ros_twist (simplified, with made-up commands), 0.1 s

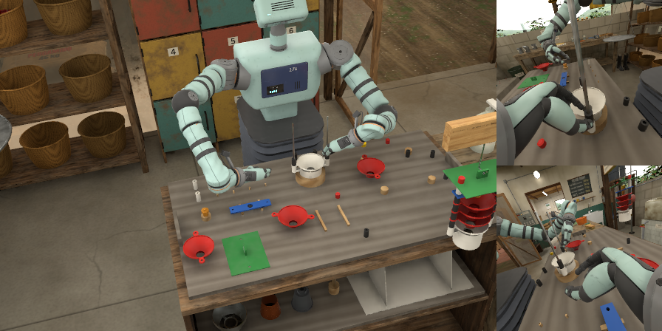R 455 -193 150, -76 44 -47, 50 86 0, 15, tips 13 20 104, 13 59 105, 5 36 62. L 417 64 129, -55 -17 -82, -26 97 -3, 13, tips 13 -21 105, 13 -58 105, 5 -37 57. Base. Camera 1873 -493 1306, -78 14 -62, 24 97 -8

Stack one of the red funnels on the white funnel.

right_twist: {linear: {x: 0.000, y: 0.000, z: 0.000}, angular: {x: 0.00, y: 0.00, z: 0.00}}
right_gripper: {position: 0.016}
right_thumb: {thumb_x: 0.000, thumb_y: 0.000, thumb_z: 0.000}
right_index: {index_x: 0.000, index_y: 0.000, index_z: 0.000}
right_middle: {middle_x: 0.000, middle_y: 0.000, middle_z: 0.000}
left_twist: {linear: {x: 0.124, y: 0.082, z: 0.041}, angular: {x: 0.00, y: 0.01, z: 0.17}}
left_gripper: {position: 0.015}
left_thumb: {thumb_x: 0.000, thumb_y: 0.000, thumb_z: 0.000}
left_index: {index_x: 0.000, index_y: 0.000, index_z: 0.000}
left_middle: {middle_x: 0.000, middle_y: 0.001, middle_z: 0.022}
cmd_vel: {linear: {x: 0.000, y: 0.000}, angular: {z: 0.00}}
